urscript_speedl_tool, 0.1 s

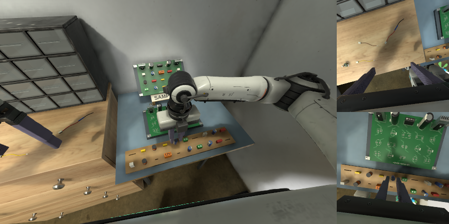R 31 424 223, 0 100 0, 96 0 27, 26. L -383 293 131, 0 100 0, 99 0 14, 128. Base. Head -8 49. Camera 1329, 0 75 66, 100 0 0

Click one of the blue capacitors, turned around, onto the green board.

speedl(in_tool([-0.001, 0.000, 0.060, 0.00, 0.00, 0.00]), a=5) # right
rq_move(204) # right
speedl(in_tool([0.000, 0.000, 0.000, 0.00, 0.00, 0.00]), a=5) # left
rq_move(0) # left
set_base([0.000, 0.000, 0.00])
set_head([0.00, 0.00])
